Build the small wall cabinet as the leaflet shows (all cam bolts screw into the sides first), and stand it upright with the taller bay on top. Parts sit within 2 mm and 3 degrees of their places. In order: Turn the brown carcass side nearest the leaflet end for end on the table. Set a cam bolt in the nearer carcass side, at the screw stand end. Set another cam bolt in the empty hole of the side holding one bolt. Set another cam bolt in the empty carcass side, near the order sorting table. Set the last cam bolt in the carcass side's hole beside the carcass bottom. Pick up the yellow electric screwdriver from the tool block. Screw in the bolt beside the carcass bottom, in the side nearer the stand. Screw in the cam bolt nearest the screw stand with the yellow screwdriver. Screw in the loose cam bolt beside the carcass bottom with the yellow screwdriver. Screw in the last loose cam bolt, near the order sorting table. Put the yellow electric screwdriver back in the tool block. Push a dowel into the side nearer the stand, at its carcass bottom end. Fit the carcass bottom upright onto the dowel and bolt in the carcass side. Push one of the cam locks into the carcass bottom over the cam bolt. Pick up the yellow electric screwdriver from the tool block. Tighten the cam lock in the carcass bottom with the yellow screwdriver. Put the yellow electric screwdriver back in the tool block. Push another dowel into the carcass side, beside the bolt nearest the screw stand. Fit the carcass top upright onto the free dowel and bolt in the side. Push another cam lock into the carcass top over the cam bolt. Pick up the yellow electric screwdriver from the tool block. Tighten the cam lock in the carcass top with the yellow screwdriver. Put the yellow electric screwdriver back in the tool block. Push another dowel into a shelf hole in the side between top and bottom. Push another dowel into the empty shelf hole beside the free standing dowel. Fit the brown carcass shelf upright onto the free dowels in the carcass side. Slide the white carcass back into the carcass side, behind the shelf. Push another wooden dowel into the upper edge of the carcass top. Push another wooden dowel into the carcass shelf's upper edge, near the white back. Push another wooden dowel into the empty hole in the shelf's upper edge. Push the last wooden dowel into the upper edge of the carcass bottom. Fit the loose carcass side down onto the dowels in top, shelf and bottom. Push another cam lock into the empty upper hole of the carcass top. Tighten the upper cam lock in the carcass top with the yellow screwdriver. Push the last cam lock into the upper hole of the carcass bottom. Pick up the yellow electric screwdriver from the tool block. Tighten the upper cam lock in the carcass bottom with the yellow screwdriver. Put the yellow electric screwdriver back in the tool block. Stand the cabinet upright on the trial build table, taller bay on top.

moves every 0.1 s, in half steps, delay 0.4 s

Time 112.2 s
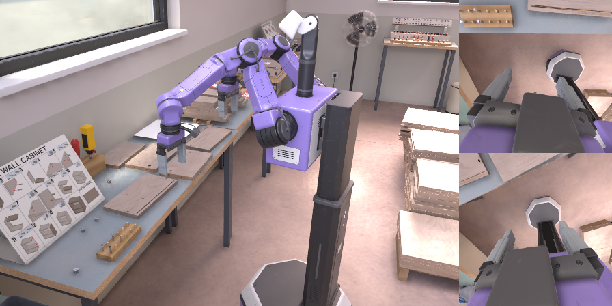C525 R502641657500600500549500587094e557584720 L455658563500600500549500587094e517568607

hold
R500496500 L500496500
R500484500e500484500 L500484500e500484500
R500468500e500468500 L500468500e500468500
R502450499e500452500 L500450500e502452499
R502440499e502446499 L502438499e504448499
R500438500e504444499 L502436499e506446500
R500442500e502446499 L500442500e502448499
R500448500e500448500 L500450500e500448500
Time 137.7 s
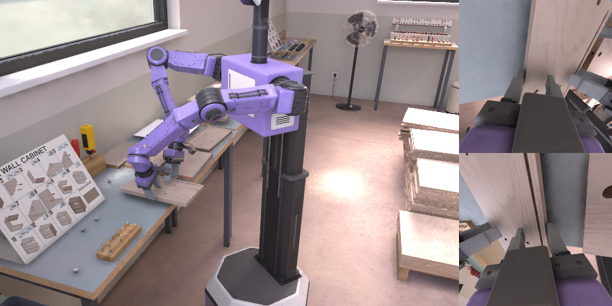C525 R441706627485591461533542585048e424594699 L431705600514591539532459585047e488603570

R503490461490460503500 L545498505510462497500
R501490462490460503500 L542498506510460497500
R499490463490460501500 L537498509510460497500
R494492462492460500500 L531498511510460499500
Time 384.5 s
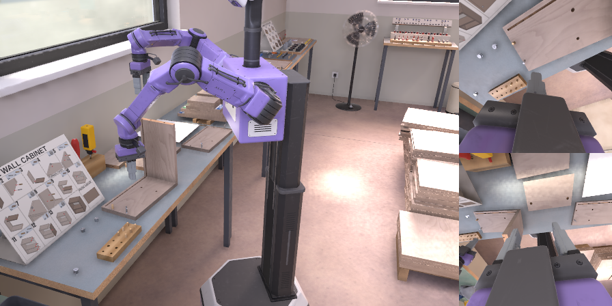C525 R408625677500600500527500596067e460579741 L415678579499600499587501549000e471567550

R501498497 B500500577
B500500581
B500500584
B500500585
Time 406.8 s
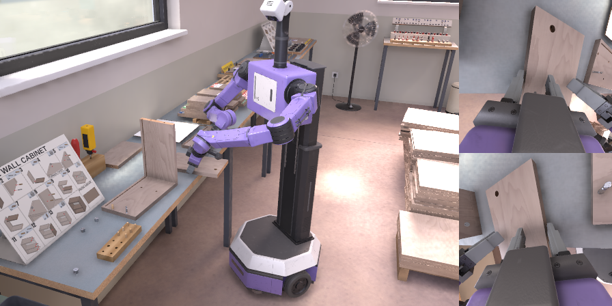C525 R470709693446581478529542586047e481680786 L460709664471582550529458586046e551640607

R500452500 L500452500
L500476500
hold
R500498500
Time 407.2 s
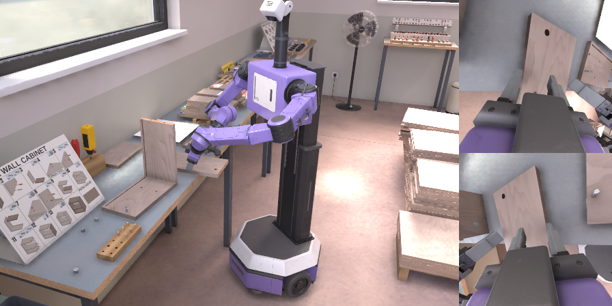C525 R471701695446580475529546584045e484683786 L460701664472580552529455584054e552636606

hold
hold
hold
hold
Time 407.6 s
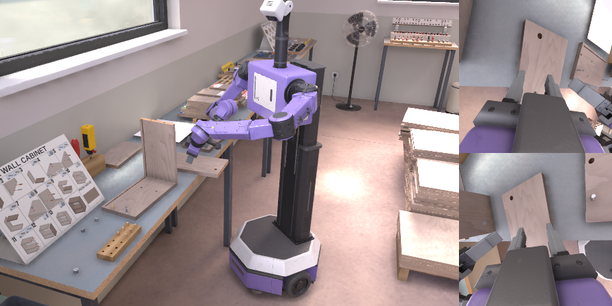C525 R470697695445580476529545584045e484683785 L460696664472580553529455584044e552635606

hold
hold
L498500501
hold
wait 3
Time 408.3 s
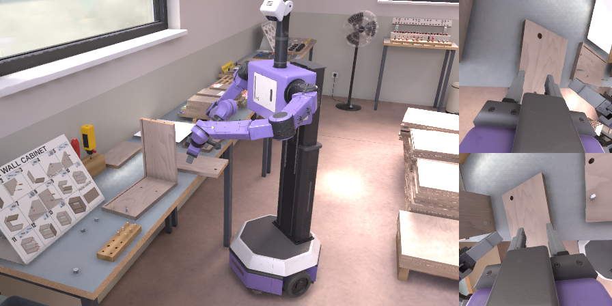C525 R471696695445580476529546584045e484683784 L460696664472580553529455584044e552635606

R469480508508494506500 L511502469507496502503
R436460518516486510500 L523506434513490502500
R405432532521484512500 L537510392520482504500
R394416544523486512500e455452523 L545512370523478505500e599524467
R393400559522490510500e443432531 L550514358525476507500e605526473
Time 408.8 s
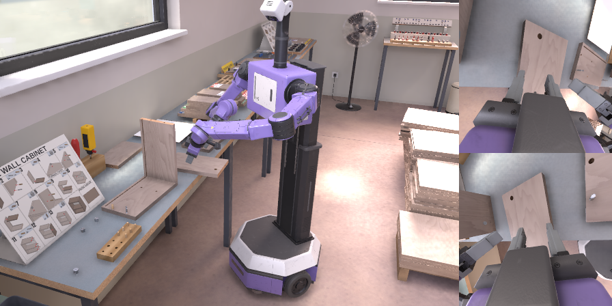C525 R470696695445580476529545584045e484683784 L460696664472580553529455584044e552635606

R398392568519494509500e427396546 L554516357527474506500e597526482
R408384575514500506500e419360563 L555516357532472507500
R420380578509506501500e432338576 L559518360536468508500
R434374584503510497500e457336583 L567520372543462511500
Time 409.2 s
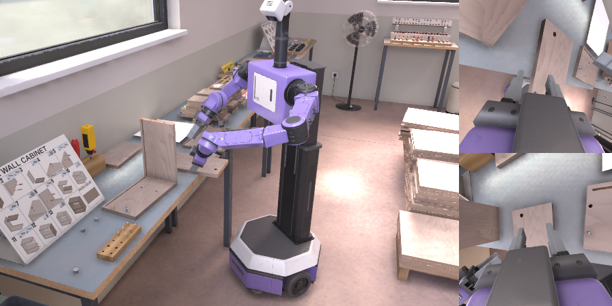C525 R455685700442579480519537591045e478677787 L466698646464573558522446581047e564637601

R449372585498510494500e484342589 L575524392548456512500
R466366586492510494500e509358587 L578526440555450514500
R479366586485510492500e528380588 L575528491559446515500
R493368584481510491500e541408584 L564526555557448514500
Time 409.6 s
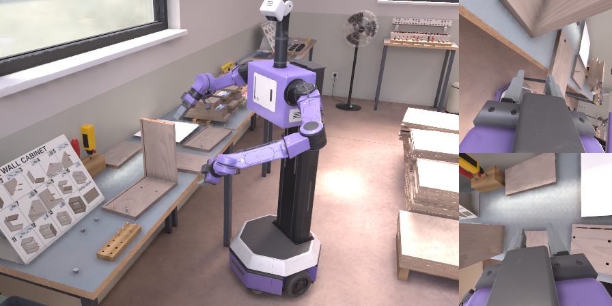C525 R439665713439578487517530594045e465656797 L476701621451559564511431572047e580641598

R504378578476508491500e549430575 L555526600552452513500
R511396562477506493500 L540522634545458511500
R514424546479504494500 L534522649540464508500
R510454524 L525516653533470506500
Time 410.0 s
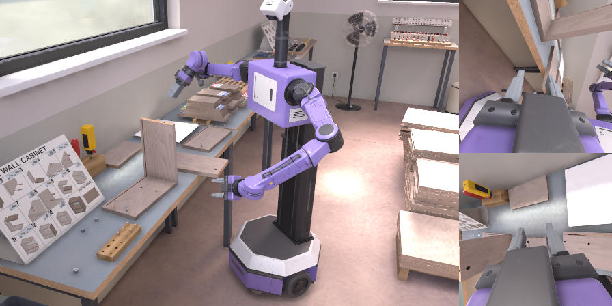C525 R432639730442580485525535590045e466627816 L491706613425529559499410543047e599644600

R503480510495500497500 L521514653532474507500
L517514646527476506500
L516512636525478507500
L513510613518482505500
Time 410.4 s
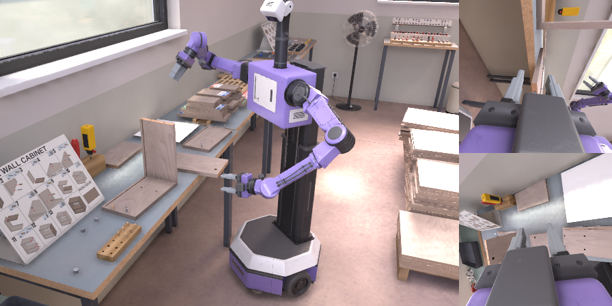C525 R435624739444580477529545585045e472621824 L496709634412513547497402521047e607646602

L511506587514486504500
L507504550
L503502522
hold
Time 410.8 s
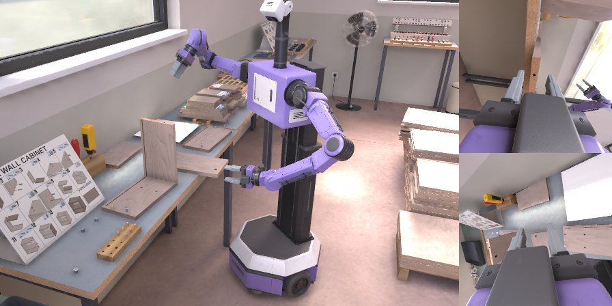C525 R434623739445580476529545584045e473620825 L499712660406503535499400504047e608657607

hold
hold
L471500509500500500493
L445500517e476538522
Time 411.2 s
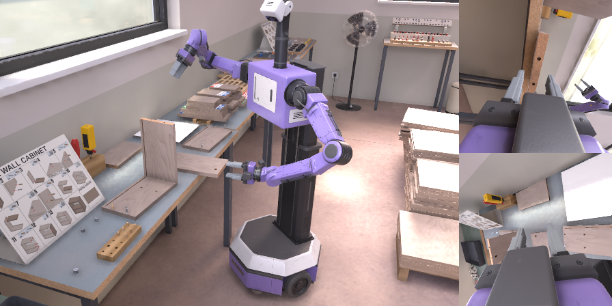C525 R435623739445580476529545584045e473620825 L500712668405500530500400500047e609664612

L420500525
L416500526
R501502502 L422500525
L434498523
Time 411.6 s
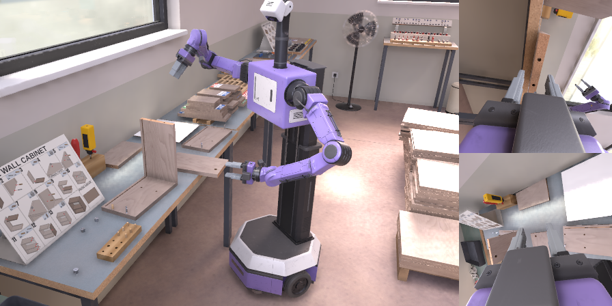C525 R435623739445580476529545584045e473620825 L496713670405500530500400500040e607667613

L445498517
L456500514
L471500509
hold
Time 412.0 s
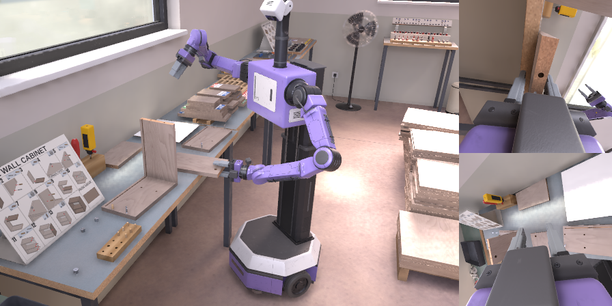C525 R435623739445580476529545584045e473620825 L484713673405499530501400500040e601674617

hold
L502500499500500500460
hold
hold
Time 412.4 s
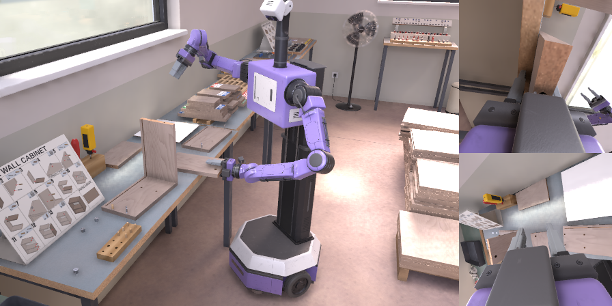C525 R435623739445580476529545584045e473620825 L477713676405500530500400500040e596679620

hold
hold
hold
L500478500
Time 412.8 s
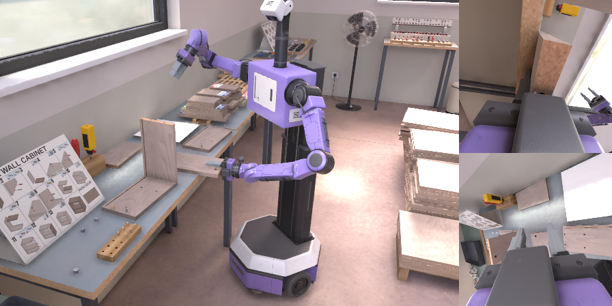C525 R435623739445580476529545584045e473620825 L477712676405500530500400500022e595679620

L498456501
L492432500501504502500
L485422505502506506500
L469406508500514508500
L454392513499520511500
L444380516497524509500
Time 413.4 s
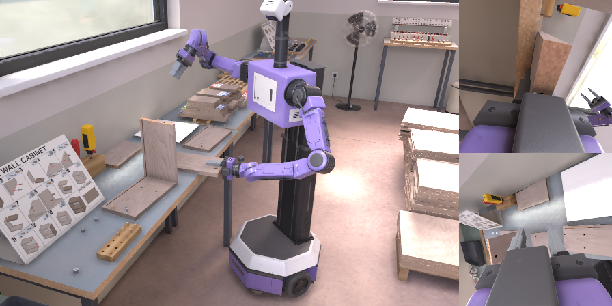C525 R434623739445580476529545584045e473620825 L476709676405502530498400500022e597678620

L444376516494526508500
L449370516494526506500e442474474
L456368514493524504500e442472476
R502498499 L465376509492520500500e445460473
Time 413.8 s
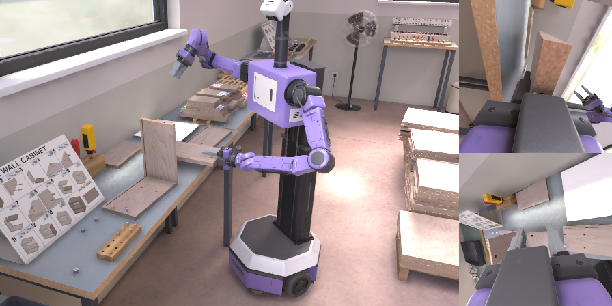C525 R435623739445580476529545584045e473620825 L472696677407500538500400501022e594675617

L471382503492516496500
L477384495493512492500
L481380487494508487500
L484374476496502482500
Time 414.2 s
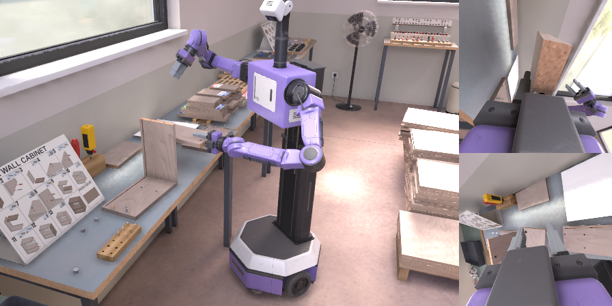C525 R434623739445580476529545584045e473620825 L463675679415501553502400505022e584671612

L487372464499494477500
L489374451504486474500e473418473
L491378440508478472500e481412474
L494388435514472472500e486420481
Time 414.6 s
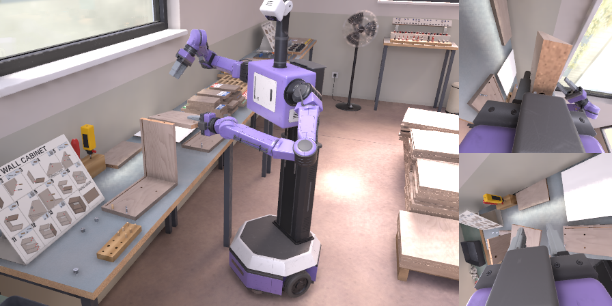C525 R434623739445580476529545584045e473620825 L458655678420510560496401511022e575661606

L495398432517468474500e493432485
L493408431520466477500e491446492
L493416431521466479500e496450493
L490424430521464481500e496446495
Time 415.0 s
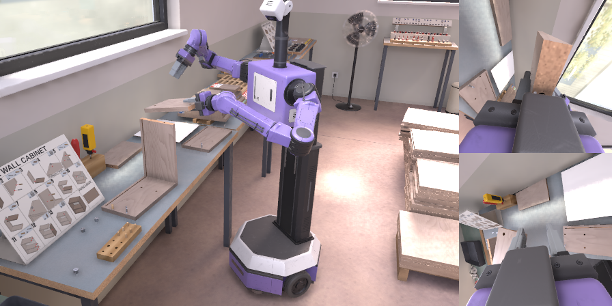C525 R434623739445580476529545584045e473620825 L456631669419526553475404509022e569643601

L490432430522464483500e499442496
L490438428520462485500e499452496
L489444426520462485500
L491456440517468488500
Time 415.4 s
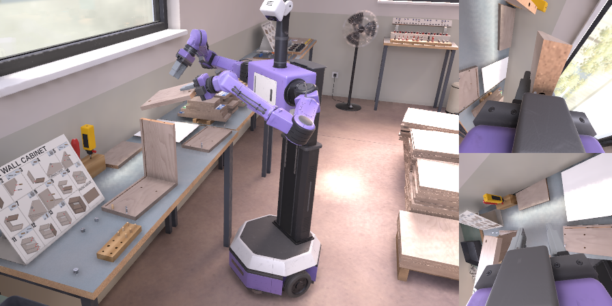C525 R434623739445580476529545584045e473620825 L455618659415534541460408494022e568635600

L493472464
hold
hold
hold
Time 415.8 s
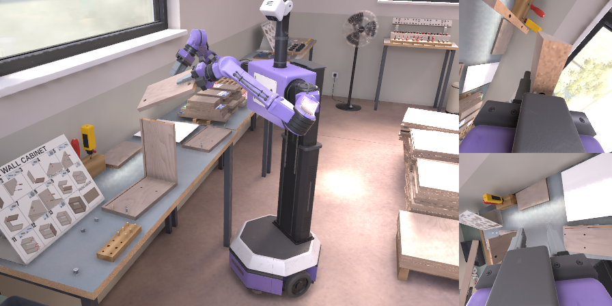C525 R435623739445580476529545584045e473620825 L453607646412541525453416473022e567625599

L496488474507486496500
L488480447513472489500
L482476424516462484500
L479484421515462483500
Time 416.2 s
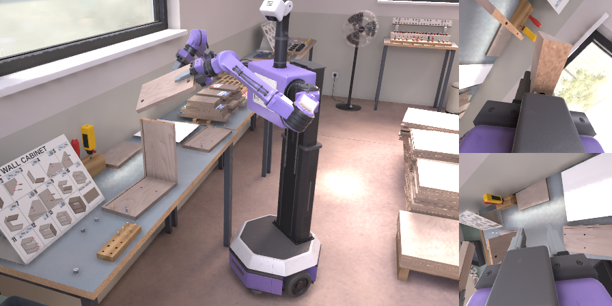C525 R434623739445580476529545584045e473620825 L452604641412543520453419466022e566623600

L481496420513462481500
L482506422512462479500
L486518423510462478500
L489526426509464476500
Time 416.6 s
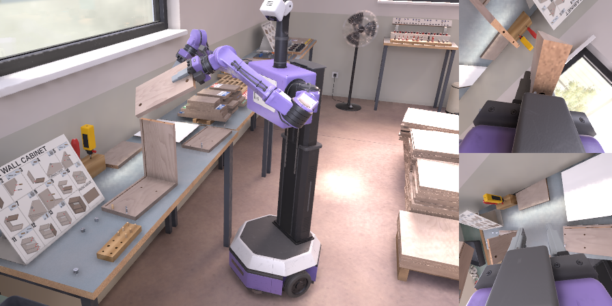C525 R434623739445580476529545584045e473620825 L449602632414549509452426453022e564620600

L497538430510464472500
L500544435510466472500
L508552439509468470500
L512556446511470469500
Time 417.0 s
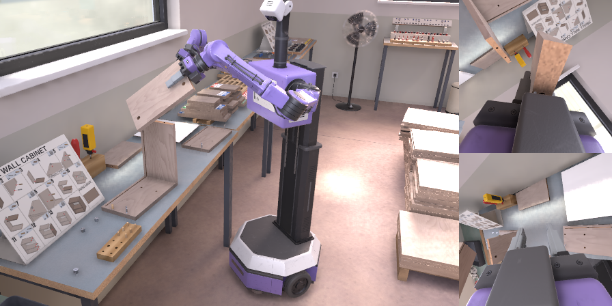C525 R434623739445580476529545584045e473620825 L446604618422562494455437437022e560614603

L521558454513470469500
L525560459514470470500
L529560466516470470500e482502510
L535560470516472470500
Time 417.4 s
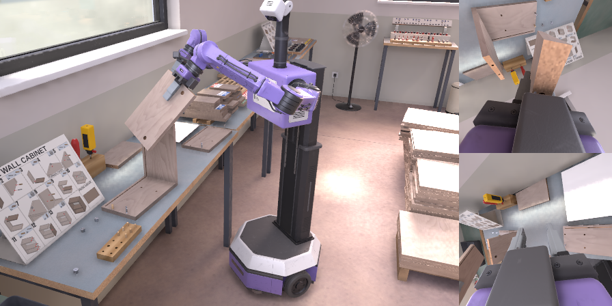C525 R434623739445580476529545584045e473620825 L446613606438576483458450424022e555609606

L537560478518472469500
L539558484518472469500
L541556489520472471500
L542552493520472471500
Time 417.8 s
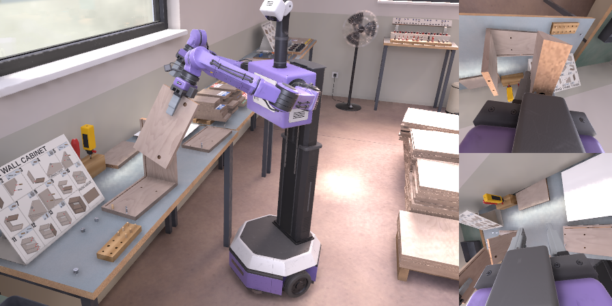C525 R434623739445580476529545584045e473620825 L451626598461590482466467412022e551608608

L543550497522472470500
L542544501521474473500
L537536505518476478500
L529526506514482483500
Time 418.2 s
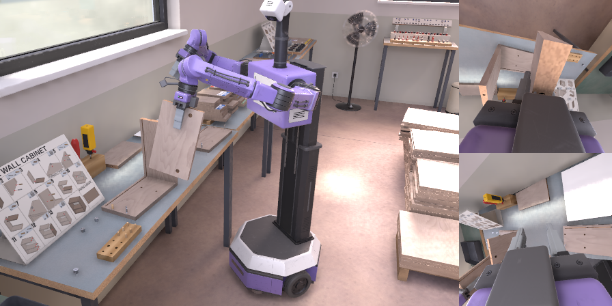C525 R434623739445580476529545584045e473620825 L457635596479597487475482405022e549608609

L518512505509488489500
hold
hold
L501496502
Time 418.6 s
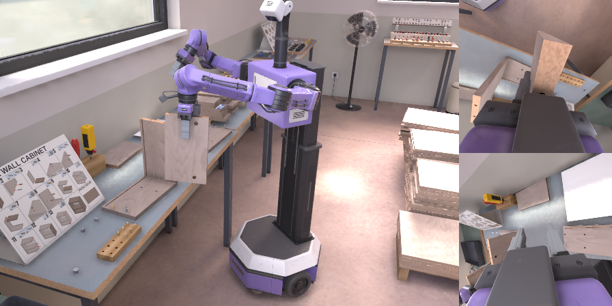C525 R434623739445580476529545584045e473620825 L464644596496600498489497401022e547609610

hold
hold
B500500506
B500500517
B500500532
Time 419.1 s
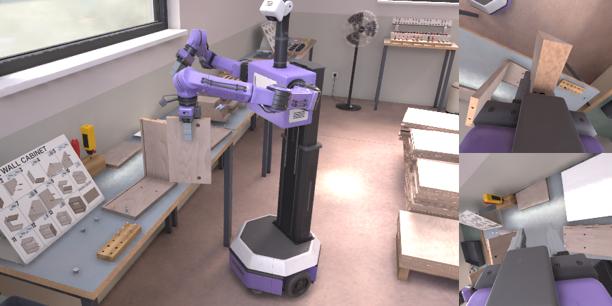C525 R434623739445580476529545584045e473620825 L466645596500600501492501400022e546609611

R503498497 L505496496 B500500545
B500500556
R503498497 L507496496 B500500564
B500500571
B500500576
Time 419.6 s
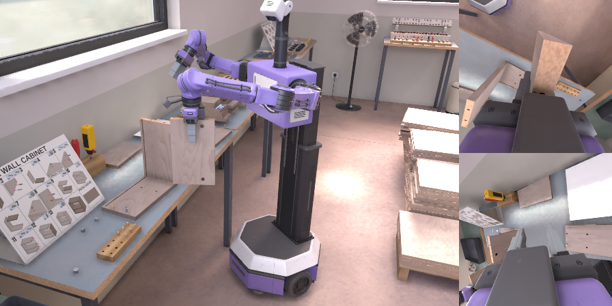C525 R434623731447580473524545586045e466620817 L474645591500600500498500400022e556609609

R503500501 B500500580
B500500581
B500500580
B500500576
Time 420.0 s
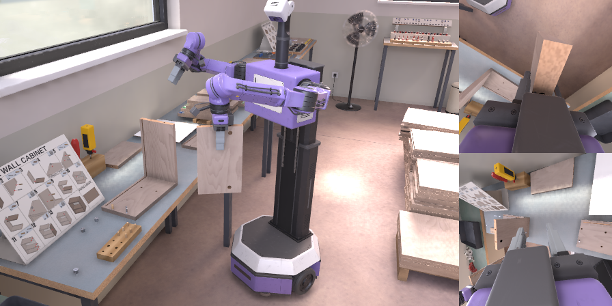C525 R436623708452580465510545589045e455620801 L498645576500600501514501401022e574609608

R501498502 B500500570
L499494504499500498500 B500500562
B500500552
R497500505 B500500541
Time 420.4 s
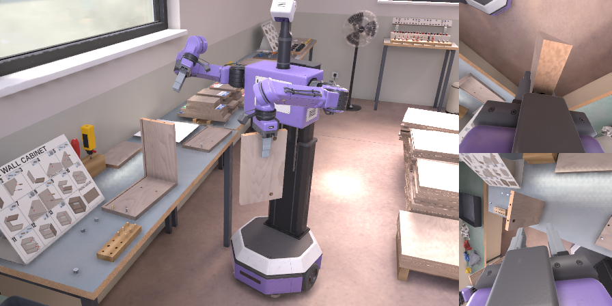C525 R446623677461580455489545589045e443620772 L536645563500600501537501407022e602609611

L497494503 B500500529
B500500516
R497498505 L495494504 B503500505
B511500500
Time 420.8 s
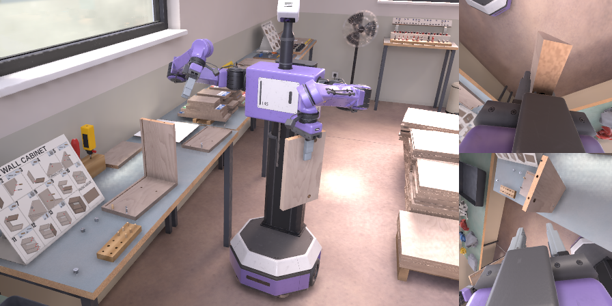C525 R458623655470580448473545585045e437620747 L568645559500600501553500415022e624609619

B524500499
L496500495 B537500500
B548500501
B556500501
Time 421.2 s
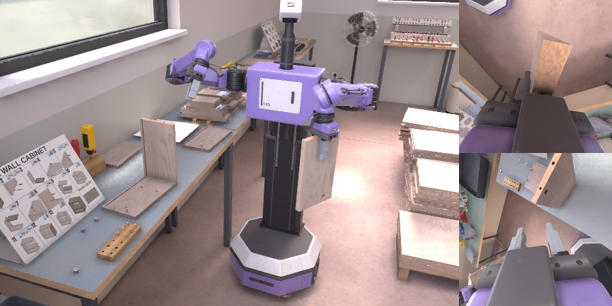C525 R462623649473580447469545584045e437620739 L578645559500600500558500418022e630609622

B563500501
R499500503 B567500501
B568500502
B566500502
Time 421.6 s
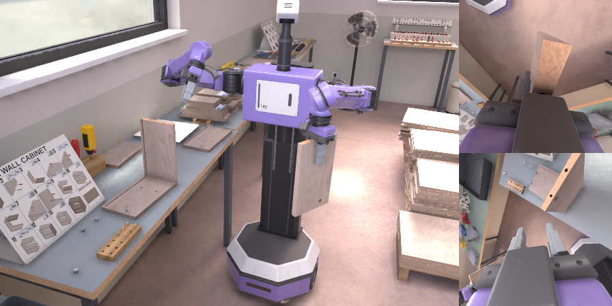C525 R456623634473580447468545583045e429620721 L571645544500600500558500418022e622609603

B561500502
B555500501
B546500501
B535500501
